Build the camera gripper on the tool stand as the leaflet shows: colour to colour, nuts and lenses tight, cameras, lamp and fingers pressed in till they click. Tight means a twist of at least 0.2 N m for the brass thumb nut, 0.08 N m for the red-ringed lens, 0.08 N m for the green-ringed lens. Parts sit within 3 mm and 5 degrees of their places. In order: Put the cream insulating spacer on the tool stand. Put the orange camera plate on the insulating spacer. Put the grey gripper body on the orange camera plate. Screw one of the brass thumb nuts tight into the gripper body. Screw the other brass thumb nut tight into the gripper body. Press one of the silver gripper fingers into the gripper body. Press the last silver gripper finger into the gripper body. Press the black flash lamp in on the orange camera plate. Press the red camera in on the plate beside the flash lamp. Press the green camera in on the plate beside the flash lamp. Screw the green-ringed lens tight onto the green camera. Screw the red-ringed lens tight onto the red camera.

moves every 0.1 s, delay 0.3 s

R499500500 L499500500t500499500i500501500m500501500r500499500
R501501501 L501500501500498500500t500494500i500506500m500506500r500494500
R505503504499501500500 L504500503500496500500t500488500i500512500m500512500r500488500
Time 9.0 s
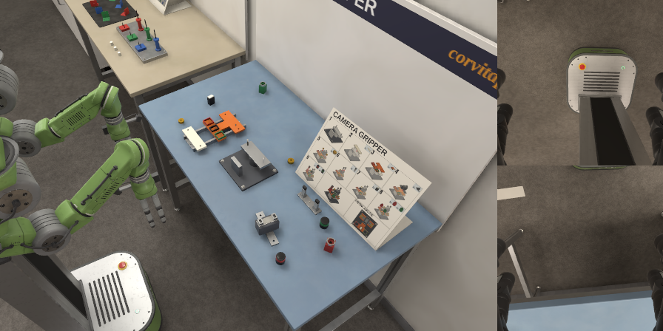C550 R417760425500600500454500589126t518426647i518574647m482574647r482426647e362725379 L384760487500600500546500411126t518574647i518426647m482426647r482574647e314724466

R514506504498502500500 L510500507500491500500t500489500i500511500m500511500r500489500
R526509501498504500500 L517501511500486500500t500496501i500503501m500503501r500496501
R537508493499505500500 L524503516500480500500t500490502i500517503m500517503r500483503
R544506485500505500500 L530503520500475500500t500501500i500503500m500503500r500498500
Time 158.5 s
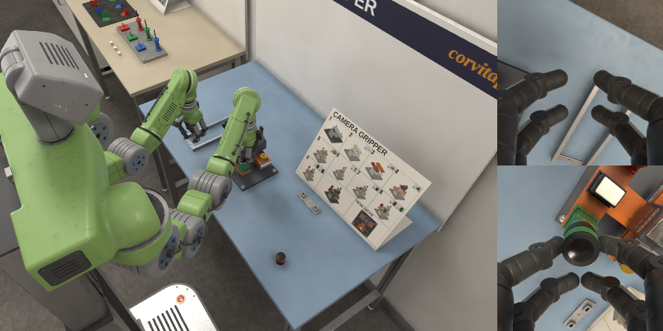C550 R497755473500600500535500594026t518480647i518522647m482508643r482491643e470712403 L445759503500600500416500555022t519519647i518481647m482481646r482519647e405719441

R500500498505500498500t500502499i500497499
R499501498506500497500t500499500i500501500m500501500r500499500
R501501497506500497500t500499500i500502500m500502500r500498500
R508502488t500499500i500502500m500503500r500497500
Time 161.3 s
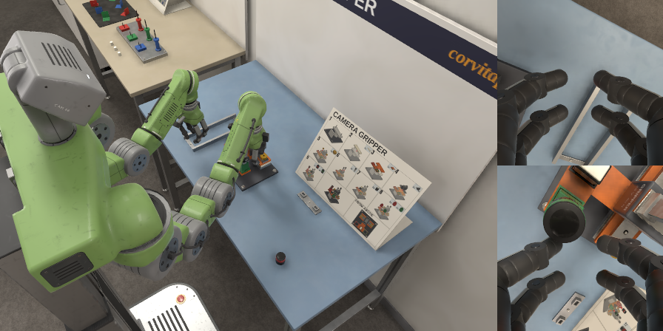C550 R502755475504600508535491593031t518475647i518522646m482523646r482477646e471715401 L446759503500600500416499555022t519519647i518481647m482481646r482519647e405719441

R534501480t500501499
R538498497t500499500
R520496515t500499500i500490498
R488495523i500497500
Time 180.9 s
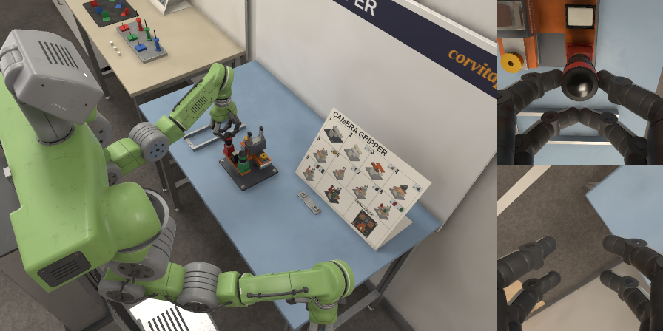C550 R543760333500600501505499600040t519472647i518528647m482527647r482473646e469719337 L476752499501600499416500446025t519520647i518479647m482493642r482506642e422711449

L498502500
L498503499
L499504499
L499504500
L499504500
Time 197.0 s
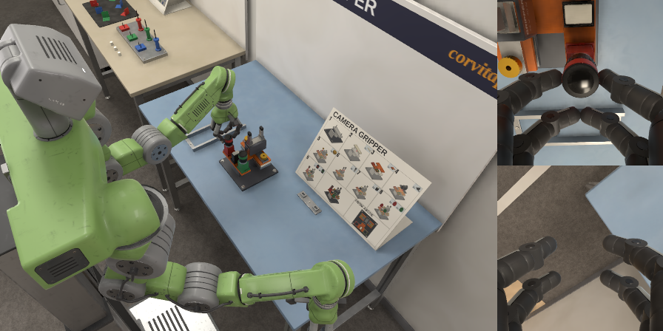C550 R543760333500600501505499600040t519472647i518528647m482527647r482473646e469719337 L477754500500600501413500451030t520522647i518476646m482493643r482508643e422714449

L477470534499510500500i500487500m500481501r500519501
L476475536500510500500i500494500m500488501r500511501
L478480531500508500500i500499500
L484485522501506500500i500501500r500502500
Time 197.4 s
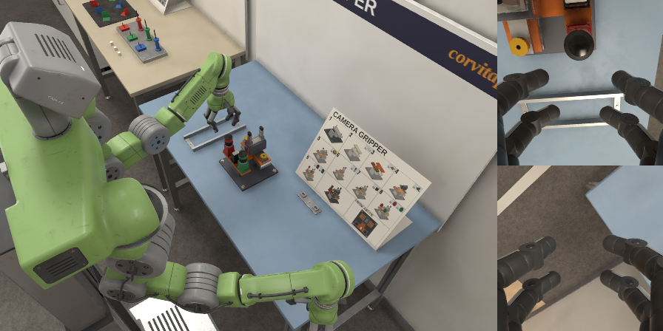C550 R543760333500600501505499600040t519472647i518528647m482527647r482473646e469719337 L473743506500600500410500456060t519537646i518462647m482469646r482531646e422704453

L491491512501504500500r500501500
L496495504i500501500
L498498500
hold
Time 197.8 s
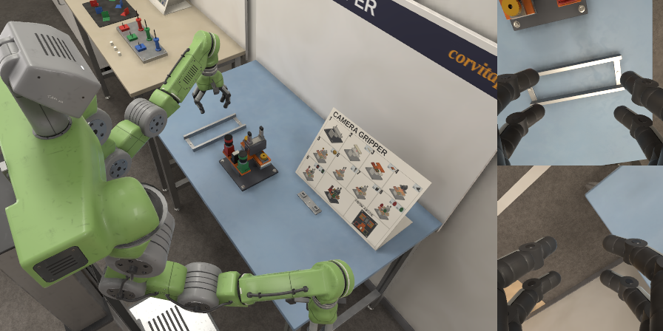C550 R543760333500600501505499600040t519472647i518528647m482527647r482473646e469719337 L464734520500600500405500469071t519543646i518456647m482458647r482542647e421695461

hold
hold
hold
hold
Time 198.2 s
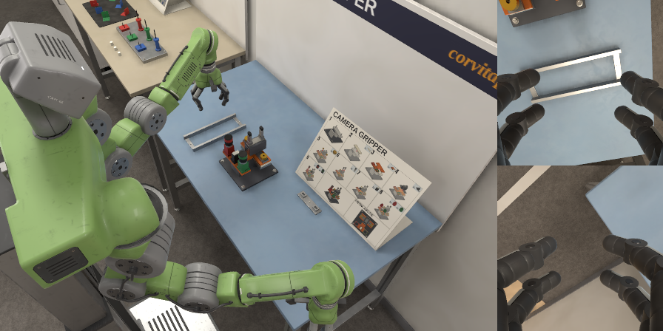C550 R543760333500600501505499600040t519472647i518528647m482527647r482473646e469719337 L463733521500600500405500469070t519543646i518456647m482458647r482542647e420695461

hold
hold
hold
hold
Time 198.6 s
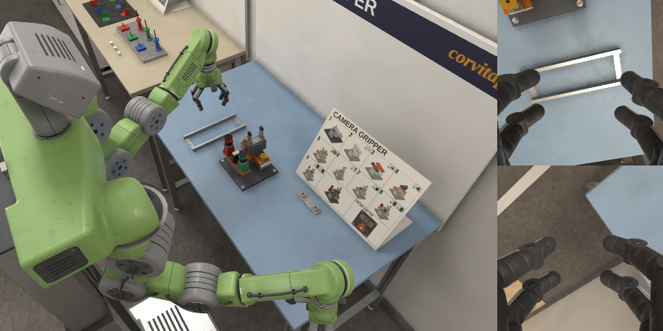C550 R543760333500600501505499600040t519472647i518528647m482527647r482473646e469719337 L463733521500600500405500469070t519543646i518456647m482458647r482542647e420695461

hold
hold
hold
hold
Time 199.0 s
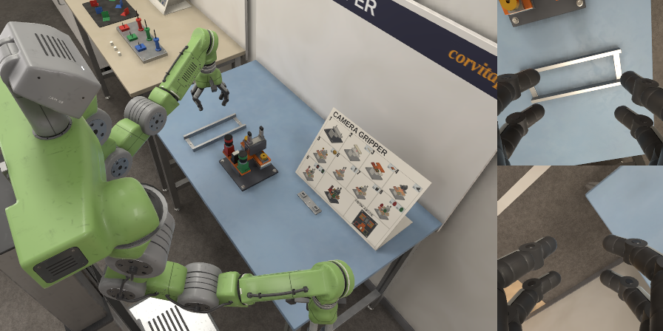C550 R543760333500600501505499600040t519472647i518528647m482527647r482473646e469719337 L463733521500600500405500469070t519543646i518456647m482458647r482542647e420695461

done
